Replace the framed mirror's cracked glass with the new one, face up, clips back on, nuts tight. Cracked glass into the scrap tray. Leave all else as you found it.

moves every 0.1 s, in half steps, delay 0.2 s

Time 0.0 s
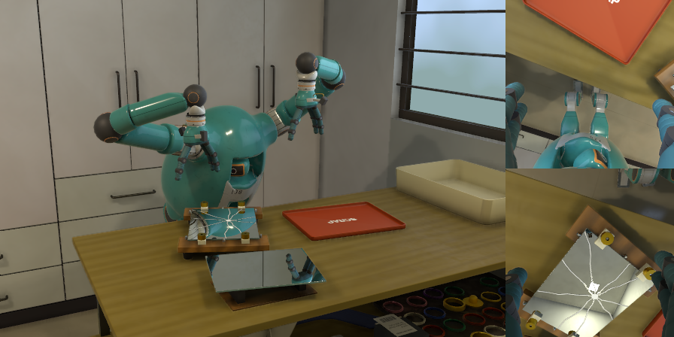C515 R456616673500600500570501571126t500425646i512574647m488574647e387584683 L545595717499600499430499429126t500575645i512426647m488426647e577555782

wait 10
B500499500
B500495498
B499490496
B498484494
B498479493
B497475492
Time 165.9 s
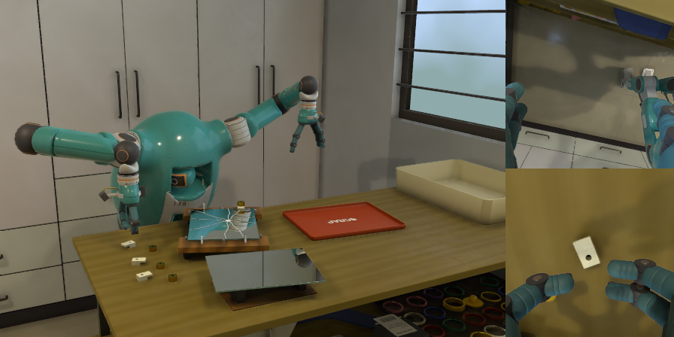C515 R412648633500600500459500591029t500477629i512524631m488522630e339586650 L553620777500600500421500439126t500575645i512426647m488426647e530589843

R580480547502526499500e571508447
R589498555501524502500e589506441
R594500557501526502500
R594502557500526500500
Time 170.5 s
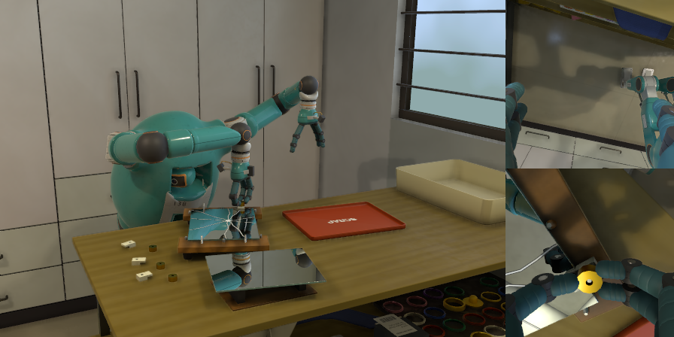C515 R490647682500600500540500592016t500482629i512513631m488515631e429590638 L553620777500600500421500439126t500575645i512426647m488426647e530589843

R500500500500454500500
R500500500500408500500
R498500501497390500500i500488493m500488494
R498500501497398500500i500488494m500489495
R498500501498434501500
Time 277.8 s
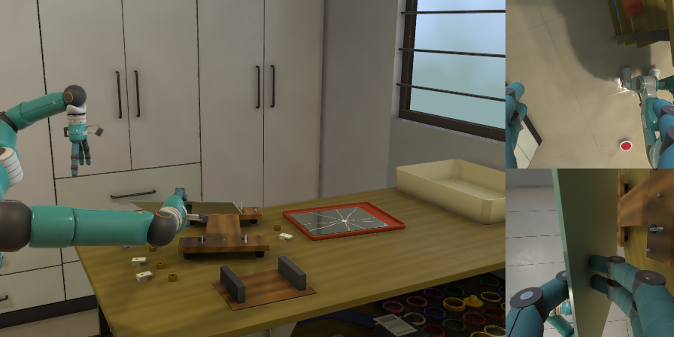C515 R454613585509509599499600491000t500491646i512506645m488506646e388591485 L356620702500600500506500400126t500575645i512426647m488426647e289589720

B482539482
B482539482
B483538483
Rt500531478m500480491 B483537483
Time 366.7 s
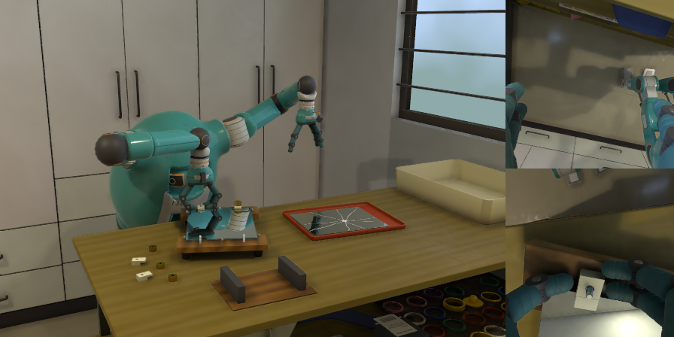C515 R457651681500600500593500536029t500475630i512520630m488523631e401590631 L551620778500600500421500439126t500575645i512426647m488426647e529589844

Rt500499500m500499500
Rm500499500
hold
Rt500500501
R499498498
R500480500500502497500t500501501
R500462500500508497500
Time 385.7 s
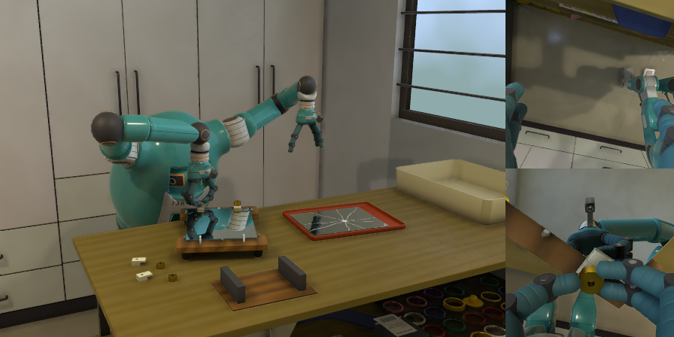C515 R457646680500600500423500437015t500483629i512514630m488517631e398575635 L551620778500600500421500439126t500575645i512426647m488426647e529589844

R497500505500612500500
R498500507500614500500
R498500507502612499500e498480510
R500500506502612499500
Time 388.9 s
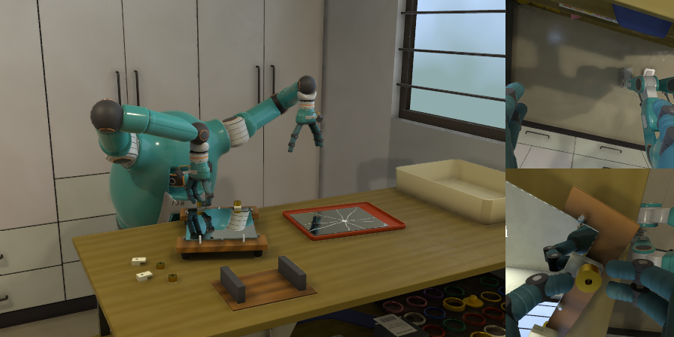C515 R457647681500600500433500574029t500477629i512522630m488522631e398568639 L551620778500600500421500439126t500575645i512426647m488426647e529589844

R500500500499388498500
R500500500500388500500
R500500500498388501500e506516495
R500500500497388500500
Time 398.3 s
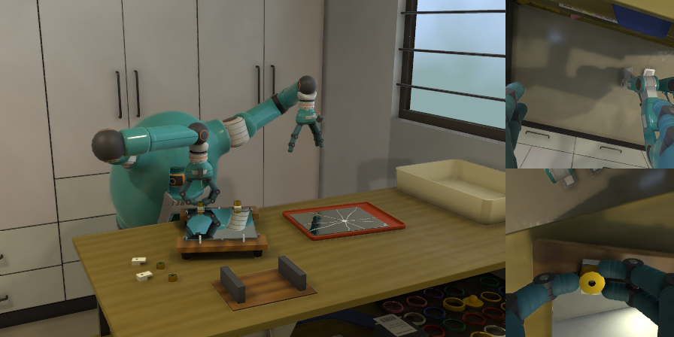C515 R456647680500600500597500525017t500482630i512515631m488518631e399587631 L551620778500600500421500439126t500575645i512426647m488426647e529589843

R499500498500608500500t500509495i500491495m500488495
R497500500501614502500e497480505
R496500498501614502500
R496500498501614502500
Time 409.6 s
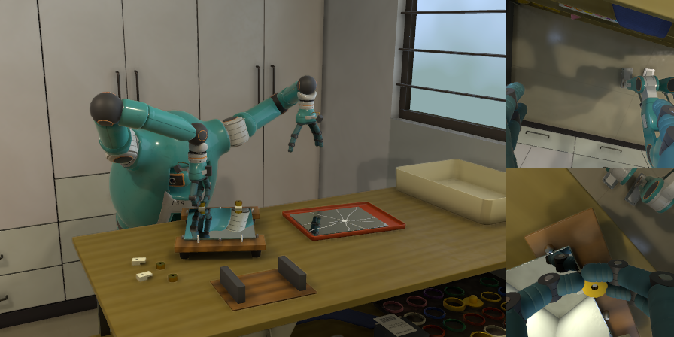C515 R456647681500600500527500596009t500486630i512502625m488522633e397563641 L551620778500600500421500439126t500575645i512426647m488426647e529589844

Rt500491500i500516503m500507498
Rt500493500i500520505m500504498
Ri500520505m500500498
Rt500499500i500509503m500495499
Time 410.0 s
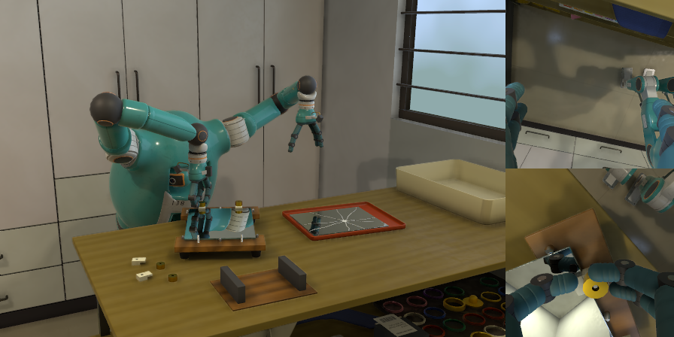C515 R456647680500600500527500596023t500479630i512511626m488527632e397563641 L551620778500600500421500439126t500575645i512426647m488426647e529589844

hold
Ri500499501
hold
hold
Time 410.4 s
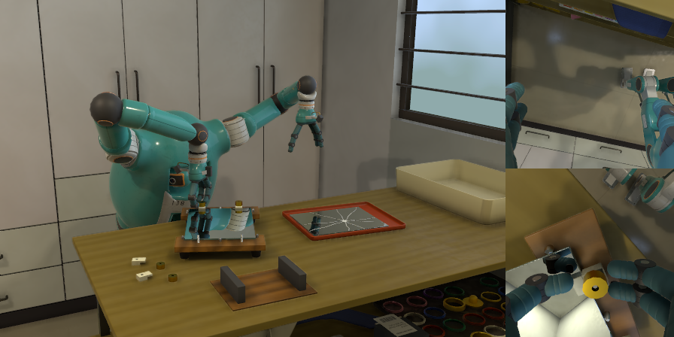C515 R456647680500600500527500596030t500476630i512523630m488524631e397563641 L551620778500600500421500439126t500575645i512426647m488426647e529589844

hold
R499476498
R498456491t500499500i500501500
R490460461500490500500
R481478429500480500500
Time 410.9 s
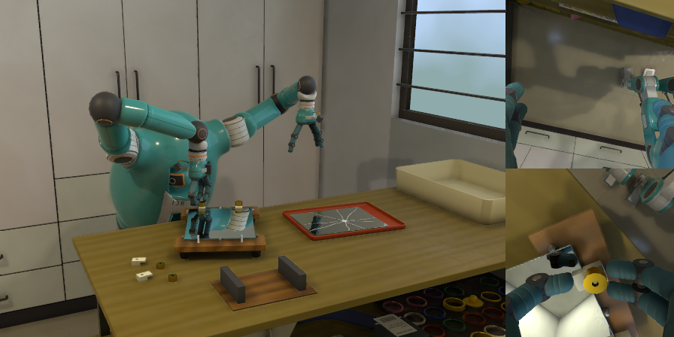C515 R456644680500600500527500596029t500476630i512523631m488523631e396563641 L551620778500600500421500439126t500575645i512426647m488426647e529589844

R474494406500474500500
R472500397498472501500
R471500396498472501500
R471500396497472500500e445524497
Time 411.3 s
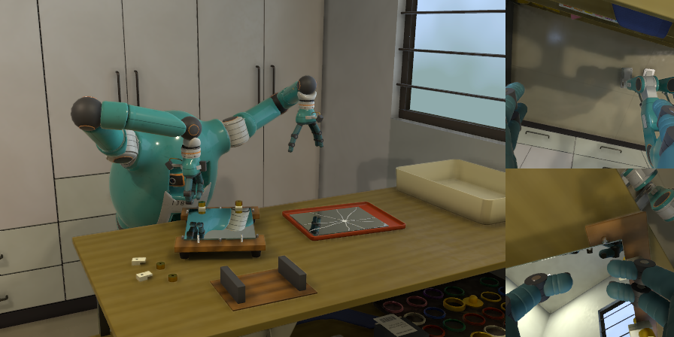C515 R452640664500600501513499599031t500476630i512524631m488523631e384566639 L551620778500600500421500439126t500575645i512426647m488426647e529589844

R471502396497470500500e455522499
R471500396498470501500e465520499
R471500396498470501500e472520498
R472502397498470501500e480516499
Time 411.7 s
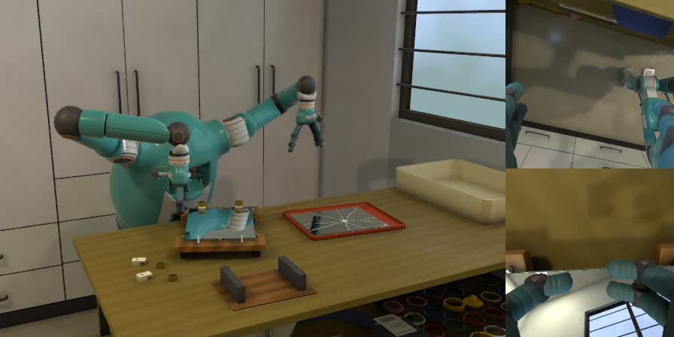C515 R446640642500600500491500600031t500476630i512524631m488523631e372572638 L551620778500600500421500439126t500575645i512426647m488426647e529589844

R471502396498470501500
R471500396498470501500
R471500396497470500500
R472500397497472500500
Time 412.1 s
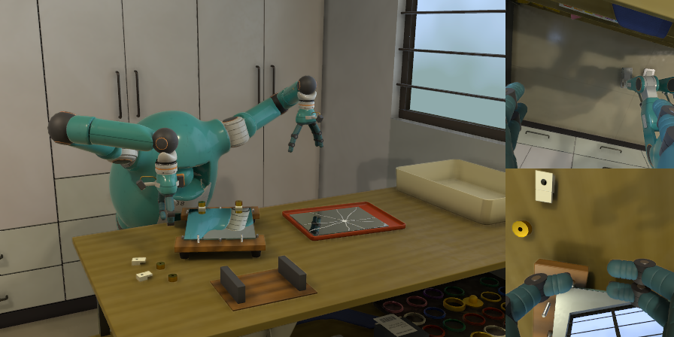C515 R440640619500600501470499595031t500476630i512524631m488523631e368576638 L551620778500600500421500439126t500575645i512426647m488426647e529589844

R472500397498470501500
R472500397498470501500
R472500397498470501500e533510490
R473506402498470501500e543508489
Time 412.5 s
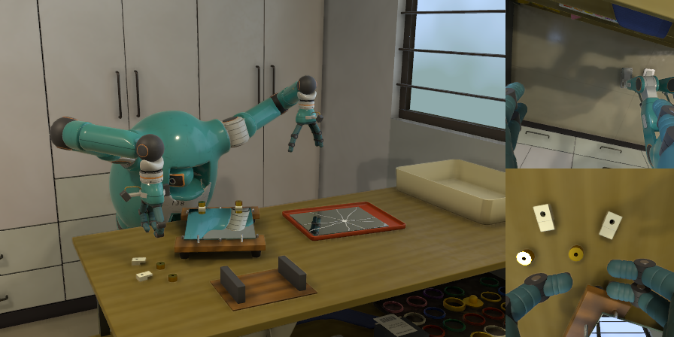C515 R434640597500600501450499587031t500476630i512524631m488523631e370579636 L551620778500600500421500439126t500575645i512426647m488426647e529589844

R480528428498468501500e536518487
R488552455497468500500
R496562480497470500500
R498556494498476501500
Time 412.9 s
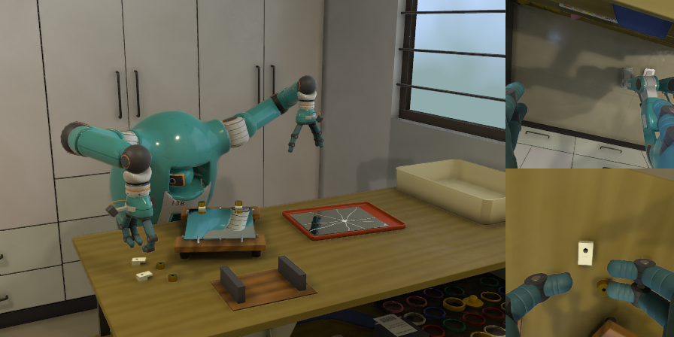C515 R430644579500600501432499573031t500476630i512524631m488523631e378582633 L551620778500600500421500439126t500575645i512426647m488426647e529589844

R500534500498486501500
hold
hold
hold
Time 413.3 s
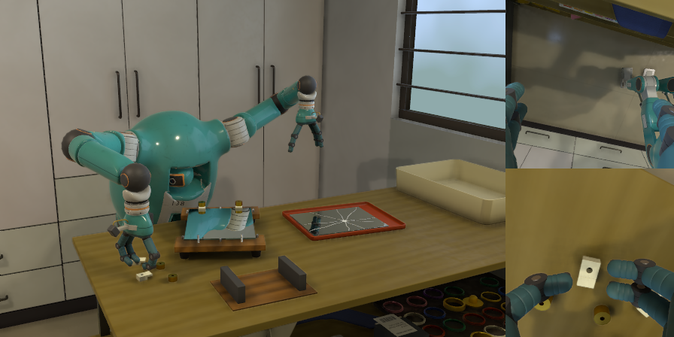C515 R429653578500600500422500563031t500476630i512524631m488523631e378587632 L551620778500600500421500439126t500575645i512426647m488426647e529589844

hold
hold
R503500500
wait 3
R500516500500498500500
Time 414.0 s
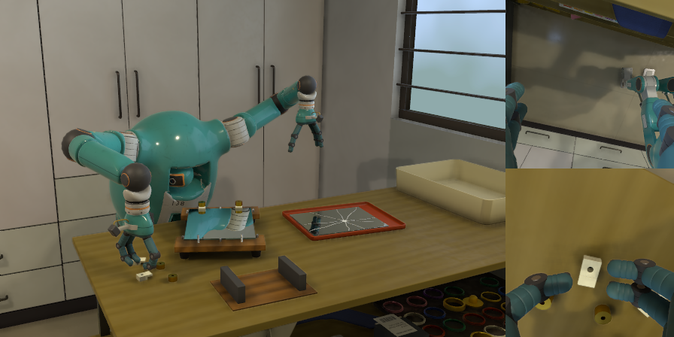C515 R430653578500600500422500563031t500476630i512524631m488523631e378587632 L551620778500600500421500439126t500575645i512426647m488426647e529589844

R500530500500496500500
R498536501500496500500
R500530503500496500500
R500524500
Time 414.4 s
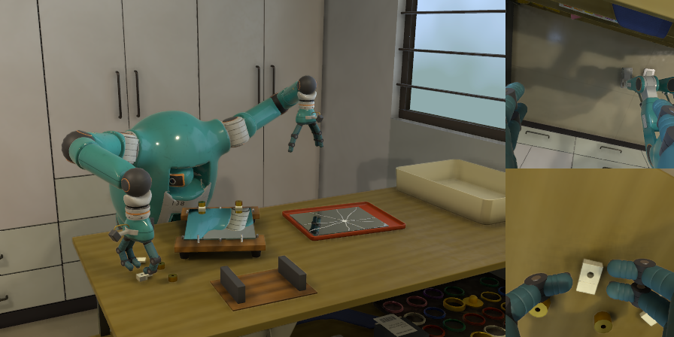C515 R430657578500600500421500562031t500476630i512524631m488523631e379589631 L551620778500600500421500439126t500575645i512426647m488426647e529589844

R500520500
R500512500
hold
Rm500501500
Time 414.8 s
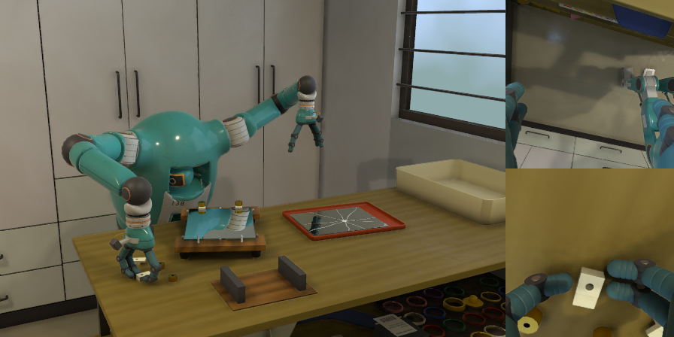C515 R430662578500600500420500560031t500476630i512524631m488523631e378591631 L551620778500600500421500439126t500575645i512426647m488426647e529589844

Rt500504500i500496500m500496500
Rt500505500i500495500m500495500
Ri500495500
Rt500503500i500495500m500495500
Rt500502500i500495500m500495500
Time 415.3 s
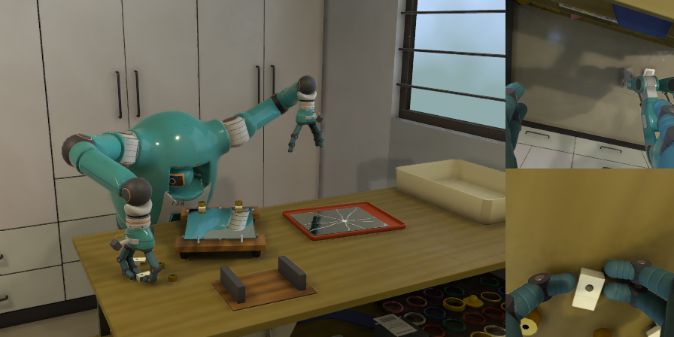C515 R430663578500600500420500561024t500479630i512520631m488520630e378591631 L551620778500600500421500439126t500575645i512426647m488426647e529589844

Rt500502500
Rt500498500i500499500m500499500
Rt500505497i500496498m500496498
Rt500511493i500492495m500491495
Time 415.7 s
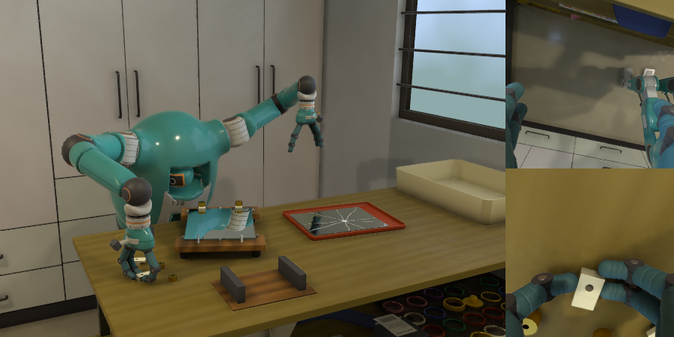C515 R430662578500600500420500561018t500481630i512515631m488516631e378591631 L551620778500600500421500439126t500575645i512426647m488426647e529589844

Rt500513492i500490494m500490494
Rt500510494i500494497m500490495
Rt500510495i500497500m500488495
Rt500508497i500500502m500490497
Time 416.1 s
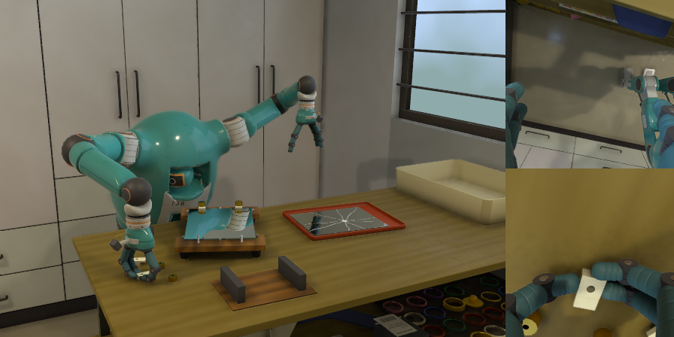C515 R430663578500600500420500561013t500483628i512509627m488516630e378591631 L551620778500600500421500439126t500575645i512426647m488426647e529589844

R500498500t500504499i500503503m500493498
R500478500500498500500
R502454499500496500500t500502499i500503502m500494498
R502430499500490500500t500501499i500503501m500495498
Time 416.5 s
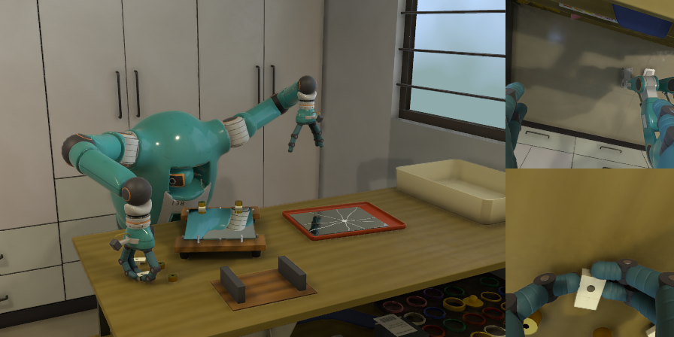C515 R430662578500600500420500560013t500483629i512510629m488516631e378591631 L551620778500600500421500439126t500575645i512426647m488426647e529589844

R504418502500482500500
R518420511500476500500t500501499
R536436524500472500500m500496498
R562464539501468502500e530478504
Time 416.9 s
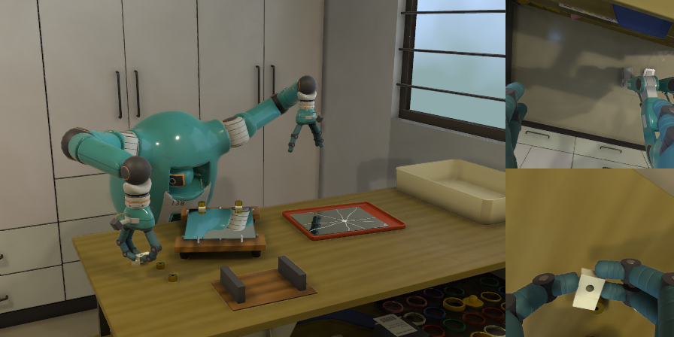C515 R430647578500600500415500552015t500482629i512513630m488516631e378586632 L551620778500600500421500439126t500575645i512426647m488426647e529589844

R580488550501466502500i500499500e538484501
R589500555500466500500i500499499e543490500
R589502555502468499500
R591500556502466499500m500495497
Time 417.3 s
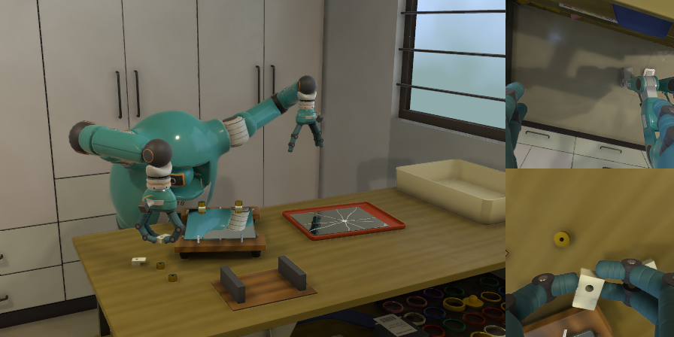C515 R444640587500600500405500531016t500482629i512513630m488516631e384582632 L551620778500600500421500439126t500575645i512426647m488426647e529589844

R587500555500466500500t500503499i500499499
R589502555500466500500
R589502555500468500500t500504499i500498500m500494498
R588502556500466500500
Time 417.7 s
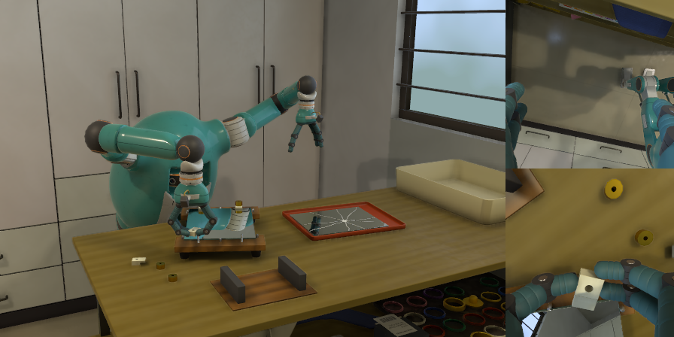C515 R463640599500600500400500506015t500482629i512512629m488515631e395581633 L551620778500600500421500439126t500575645i512426647m488426647e529589844

R587500555500466500500m500494497e570498517
R577502550502468499500e565498518
R565506542500472497500i500501500m500495497
R543516526499484498500t500503499
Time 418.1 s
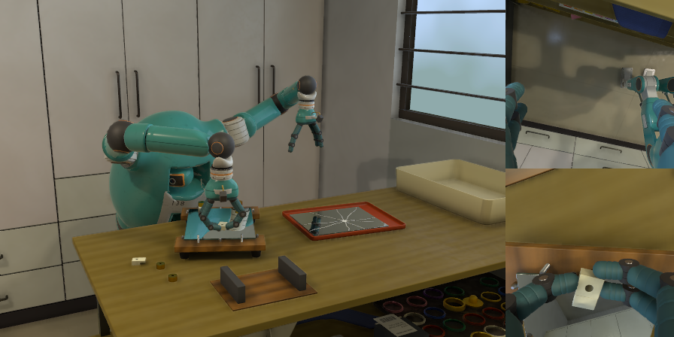C515 R482640611500600500402500481014t500482630i512511630m488515631e409582635 L551620778500600500421500439126t500575645i512426647m488426647e529589844

R525520513500494500500t500502499
R510516505m500496498
hold
hold
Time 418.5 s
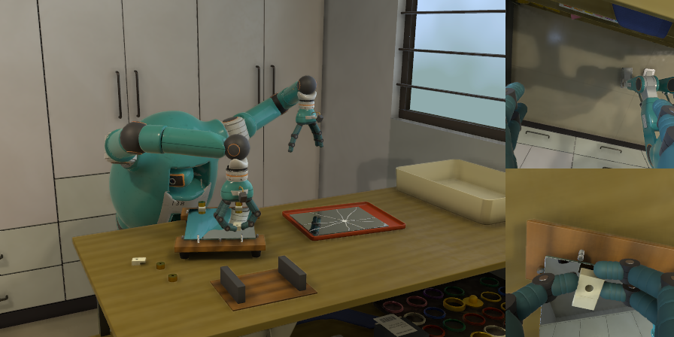C515 R490644616500600500405500470015t500482630i512512630m488515631e418583637 L551620778500600500421500439126t500575645i512426647m488426647e529589843

hold
hold
R506500489500494500500
R513500478500490500500
R514502480498490501500
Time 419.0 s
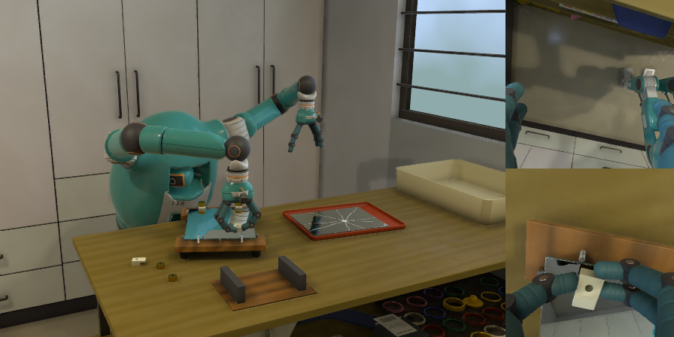C515 R490644616500600500405500470015t500482630i512512630m488515631e418584637 L551620778500600500421500439126t500575645i512426647m488426647e529589843

R511502485498492501500
R505506490
R502508496
R502508499
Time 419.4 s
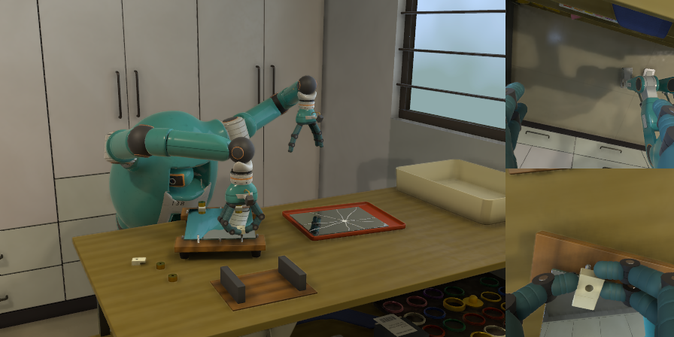C515 R493645612500600500407500464015t500482630i512512630m488515631e423586639 L551620778500600500421500439126t500575645i512426647m488426647e529589843

R500508500
hold
hold
hold
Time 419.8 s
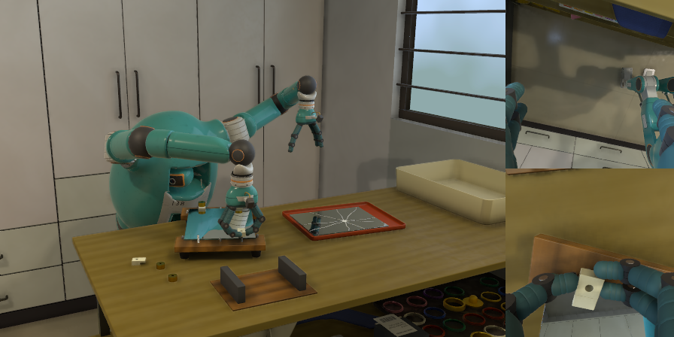C515 R493646612500600500407500464015t500482630i512512630m488515631e423587639 L551620778500600500421500439126t500575645i512426647m488426647e529589843

hold
R500512500
R500522500
R500522500
R500514500
Rt500501500m500499500
